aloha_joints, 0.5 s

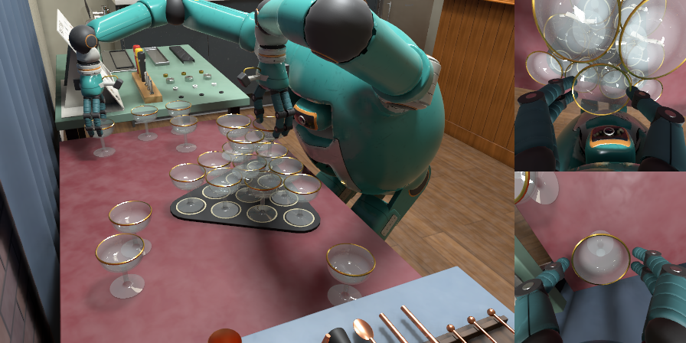R joints 121 86 -97 82 106 -79 -45, 571 -422 813, 1 1 -100, 44 90 1, 91, tips 0 -55 146, 12 54 147, -12 54 147. L joints 143 51 -77 133 -64 81 20, 289 28 911, 0 0 -100, -3 -100 0, 71, tips 0 47 145, 12 -41 147, -12 -41 146. Torso joints 328. Base. Camera 803 760 1290, -48 -73 -49, -84 54 1
[2.492, 0.886, -1.339, 2.324, -1.108, 1.418, 0.356, 0.56, 0.000, 0.047, 0.145, 0.012, -0.041, 0.147, -0.012, -0.041, 0.146, 2.107, 1.510, -1.686, 1.424, 1.842, -1.374, -0.783, 0.72, 0.000, -0.055, 0.146, 0.012, 0.054, 0.147, -0.012, 0.054, 0.147, 0.328, 0.000, 0.000, 0.000]

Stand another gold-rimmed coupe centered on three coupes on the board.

[2.502, 0.891, -1.326, 2.314, -1.088, 1.431, 0.348, 0.63, 0.000, 0.052, 0.145, 0.012, -0.045, 0.147, -0.012, -0.046, 0.147, 2.105, 1.509, -1.686, 1.424, 1.841, -1.372, -0.783, 0.48, 0.000, -0.050, 0.146, 0.012, 0.043, 0.147, -0.012, 0.043, 0.147, 0.328, 0.000, 0.000, 0.000]
